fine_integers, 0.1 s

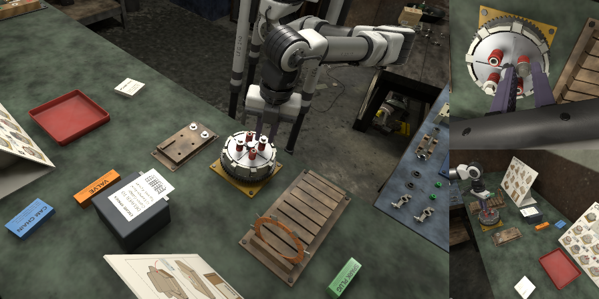R 687 93 120, 0 0 -100, -15 99 0, 20. Base. Camera 1192 152 610, -64 -20 -74, -36 93 7
68709,9323,12021,-2319,31320,-53,1959,0,0,0

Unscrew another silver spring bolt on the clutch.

68685,9305,11971,-1264,31389,-37,287,-18,11,0
